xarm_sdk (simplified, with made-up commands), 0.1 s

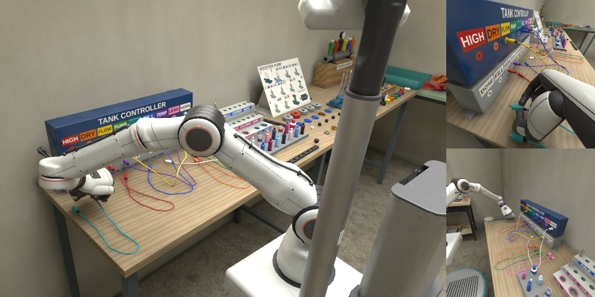R 715 345 38, 50 6 -86, 12 -99 0, 0, tips 24 51 155, 26 80 157, 9 63 90, -14 59 81, -31 59 73. Base. Camera -294 652 746, 66 -60 -46, -65 -76 6
arm.set_servo_cartesian([715.0, 345.1, 37.9, 179.7, -30.3, 6.9])
arm.set_gripper_position(0)
arm.move_thumb(24.0, 51.3, 154.7)
arm.move_index(25.9, 79.5, 156.7)
arm.move_middle(9.3, 62.5, 90.3)
arm.move_ring(-14.0, 58.8, 80.6)
arm.move_little(-30.9, 59.1, 73.0)
base.move(0.0, 0.0, 0.0)

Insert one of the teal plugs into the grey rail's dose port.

arm.set_servo_cartesian([742.6, 339.8, 41.6, 179.8, -30.6, 6.9])
arm.set_gripper_position(1)
arm.move_thumb(25.0, 59.3, 150.7)
arm.move_index(26.9, 72.5, 152.7)
arm.move_middle(9.4, 64.0, 88.7)
arm.move_ring(-14.3, 60.7, 79.2)
arm.move_little(-30.3, 59.1, 72.5)
base.move(0.1, 0.0, 0.0)
